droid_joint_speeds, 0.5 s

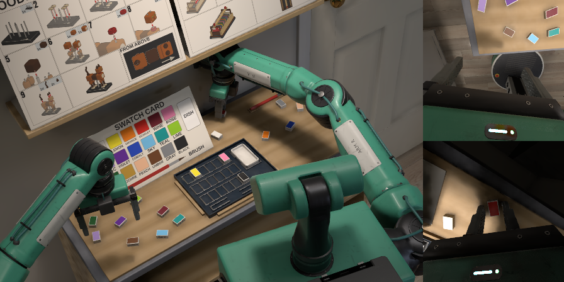R joints 102 1 -121 34 -54 77 152, 817 -58 29, 7 11 -99, 82 -57 0, 32. L joints 107 72 -77 126 113 -110 59, 402 341 167, 0 0 -100, 0 -100 0, 110. Torso joints 439. Base. Camera -605 333 1331, 70 -17 -70, -32 -95 -8

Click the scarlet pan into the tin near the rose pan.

[0.00, 0.01, 0.00, 0.02, 0.00, -0.03, 0.02, 0.92, 0.00, 0.00, 0.00, 0.00, 0.00, 0.00, 0.00, 0.00, 0.000, 0.000, 0.000, 0.000]
